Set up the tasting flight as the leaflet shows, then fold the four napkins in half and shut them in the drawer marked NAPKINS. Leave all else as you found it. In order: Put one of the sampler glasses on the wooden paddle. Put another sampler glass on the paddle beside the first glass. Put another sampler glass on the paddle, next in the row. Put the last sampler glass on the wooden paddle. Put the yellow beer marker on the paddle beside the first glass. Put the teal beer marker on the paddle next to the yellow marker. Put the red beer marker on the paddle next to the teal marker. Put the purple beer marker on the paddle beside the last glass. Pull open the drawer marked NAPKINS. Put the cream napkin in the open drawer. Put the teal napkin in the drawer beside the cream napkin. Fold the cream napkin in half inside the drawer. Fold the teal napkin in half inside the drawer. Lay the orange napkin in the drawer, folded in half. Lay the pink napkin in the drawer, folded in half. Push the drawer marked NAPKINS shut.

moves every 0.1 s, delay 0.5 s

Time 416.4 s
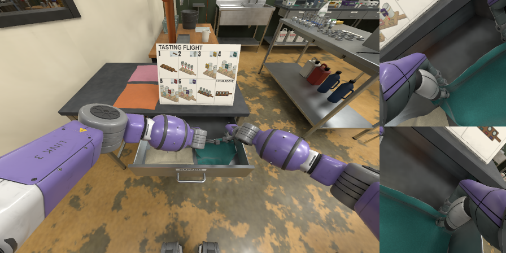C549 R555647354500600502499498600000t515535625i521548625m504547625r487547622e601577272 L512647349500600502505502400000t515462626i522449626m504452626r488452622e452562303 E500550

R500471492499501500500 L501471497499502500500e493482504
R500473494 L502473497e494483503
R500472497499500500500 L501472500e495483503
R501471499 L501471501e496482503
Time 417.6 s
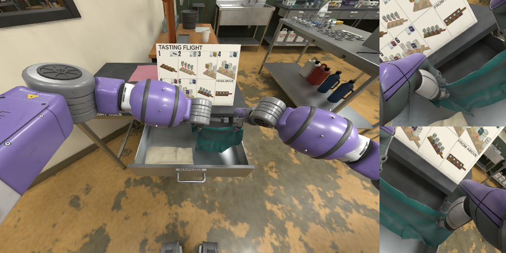C549 R555611347500600500500500600000t515535625i520548625m504547625r487547622e612563271 L514611347500600500500500400000t515462626i522449626m504452626r488453622e443539307 E500550

L500500500
hold
hold
hold
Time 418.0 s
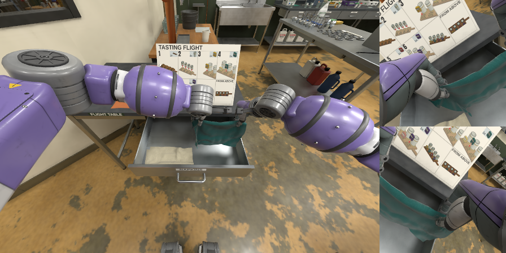C549 R555604347500600500500500600000t515535625i520548625m504547625r487547622e612560272 L514604347500600500500500400000t515462626i522449626m504452626r488453622e442535308 E500550

hold
hold
hold
hold
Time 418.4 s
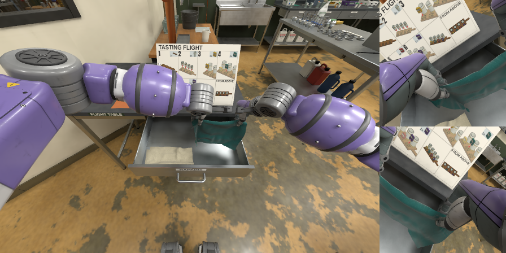C549 R555604347500600500500500600000t515535625i520548625m504547625r487547622e612560272 L514604347500600500500500400000t515462626i522449626m504452626r488453622e442534308 E500550

hold
hold
hold
hold
